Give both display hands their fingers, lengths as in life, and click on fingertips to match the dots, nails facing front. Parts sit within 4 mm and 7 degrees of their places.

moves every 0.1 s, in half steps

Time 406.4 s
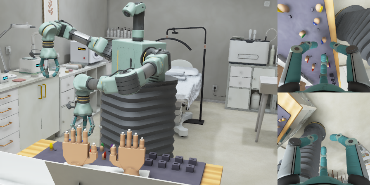C513 R381591738500600500499500600039t500472646i524514646m476514647e384531809 L441647660500600500501500600039t500527647i524486647m476486647e494575616

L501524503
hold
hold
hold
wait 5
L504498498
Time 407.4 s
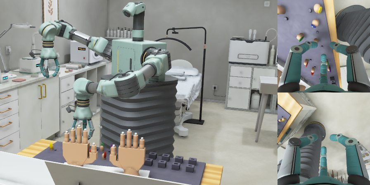C513 R381591738500600500499500600039t500472646i524514646m476514647e384531809 L440650661500600500501500600039t500527647i524486647m476486647e493578616

hold
L504498498
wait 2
L503484499
L501472498500502500500
L492460486500516500500
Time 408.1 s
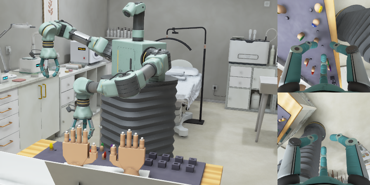C513 R381591738500600500499500600039t500472646i524514646m476514647e384531809 L440649660500600500502500600039t500527647i524486647m476486647e494577616

L480462474500534500500
L475486469500544500500
L478514471500546500500
L488532481500532500500
L496532491
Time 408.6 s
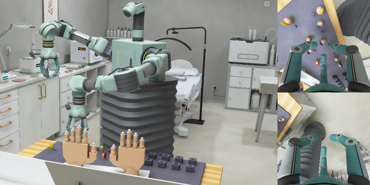C513 R381591738500600500499500600039t500472646i524514646m476514647e384531809 L436647655500600500526500596039t500527647i524486647m476486647e493573616

L501520498
hold
hold
hold
hold
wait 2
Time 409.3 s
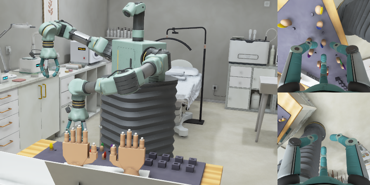C513 R381591738500600500499500600039t500472646i524514646m476514647e384531809 L436650655500600500529500596039t500527647i524486647m476486647e493574616

L503512499t500494500i496503500m504503500
L503528499
L503542499t500494500i496503500m504503500
L502546501t500494500i495503500m505503500
L502538501t500494500i495502500
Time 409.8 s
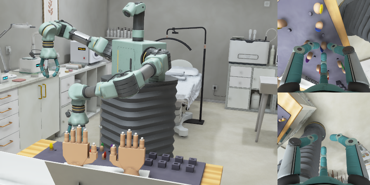C513 R381591738500600500499500600039t500472646i524514646m476514647e384531809 L436657655500600500529500596025t500519647i519490647m481490647e492578617

L502528501t500494500i495502500m505502500
Lt500494500i495503500m505503500
Lt500494500i495503500m505503500
Lt500499500i498502500m505503500
Lt500492495i489506494m511506494
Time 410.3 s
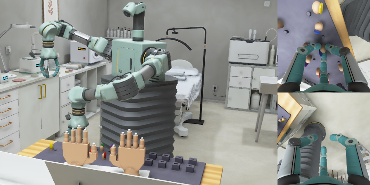C513 R381591738500600500499500600039t500472646i524514646m476514647e384531809 L436659655500600500529500596015t500513647i514492648m486492648e492580618

L503500499t500483490i479512486m521512486
L503496499t500477485i471516478m528516478
L503482499m526515480
L504460498500496500500t500479487
L504426493500478500500
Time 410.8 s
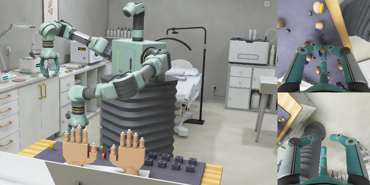C513 R381591738500600500499500600039t500472646i524514646m476514647e384531809 L436656654500600500528500596011t500511645i513492646m488493646e492579617

L506396485500456500500
L506380474500428500500
L509378466500406500500e527452481
L510384455500390500500e532458482
L513390447500384500500e536466482
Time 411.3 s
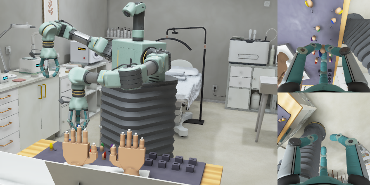C513 R381591738500600500499500600039t500472646i524514646m476514647e384531809 L437634648500600500473500596011t500511645i513492646m488493646e497569614

L515396436500382500500
L515402432500382500500
L516408426500382500500
L517412421500384500500
L518418415500384500500
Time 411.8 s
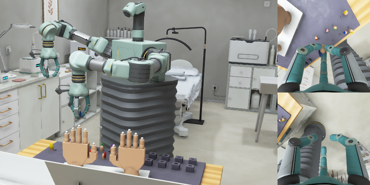C513 R381591738500600500499500600039t500472646i524514646m476514647e384531809 L439615634500600500411500546011t500511645i513492646m488493646e505561610

L518420411500384500500
L519428406500382500500
L521432403500382500500
L522438401500382500500
L521440398500384500500t500480488m526514480
